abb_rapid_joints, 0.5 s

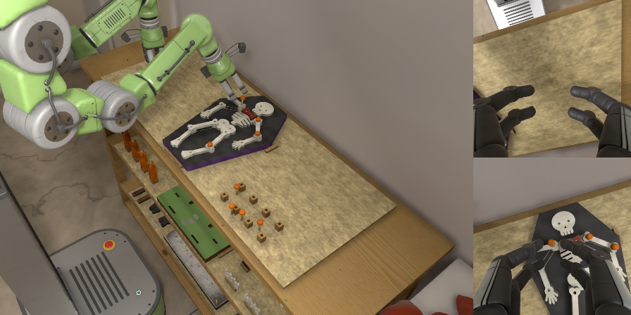R joints -18 -9 60 55 137 98 -87, 608 -90 115, 46 -9 -88, -27 -96 -4, 26, tips 18 -21 146, 18 21 146, -18 21 147, -18 -21 147. L joints -4 -9 48 77 113 156 11, 479 169 102, 1 0 -100, 29 96 1, 50, tips 19 33 132, 18 -33 132, -18 -33 132, -18 33 132. Torso joints 792. Base. Camera -20 -911 893, 42 55 -72, 80 -60 2
T_ROB_R: MoveAbsJ [-17.5,-8.6,60.0,55.2,136.8,98.5,-87.5], vmax, fine, tool0;
T_ROB_R: g_MoveTo 25.5;
T_ROB_R: Set_thumb [18.5,-20.8,146.3];
T_ROB_R: Set_index [18.4,20.8,146.5];
T_ROB_R: Set_middle [-18.4,20.7,146.6];
T_ROB_R: Set_ring [-18.4,-20.7,146.7];
T_ROB_L: MoveAbsJ [-4.4,-9.1,47.7,77.5,113.1,155.6,11.0], vmax, fine, tool0;
T_ROB_L: g_MoveTo 49.5;
T_ROB_L: Set_thumb [18.5,32.7,131.8];
T_ROB_L: Set_index [18.4,-32.8,131.7];
T_ROB_L: Set_middle [-18.4,-32.5,131.9];
T_ROB_L: Set_ring [-18.4,32.7,132.0];
Set_torso [792.2];
Set_base [0.0,0.0,0.0];

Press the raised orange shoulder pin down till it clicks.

T_ROB_R: MoveAbsJ [-11.7,20.3,51.5,27.0,138.5,120.1,-100.0], vmax, fine, tool0;
T_ROB_R: g_MoveTo 26.0;
T_ROB_R: Set_thumb [18.5,-20.9,146.3];
T_ROB_R: Set_index [18.4,20.9,146.4];
T_ROB_R: Set_middle [-18.4,20.9,146.5];
T_ROB_R: Set_ring [-18.4,-20.8,146.6];
T_ROB_L: MoveAbsJ [-4.3,-9.5,48.0,77.7,113.0,155.7,10.8], vmax, fine, tool0;
T_ROB_L: g_MoveTo 49.6;
T_ROB_L: Set_thumb [18.5,32.8,132.7];
T_ROB_L: Set_index [18.4,-33.1,131.8];
Set_base [-0.1,0.0,0.0];
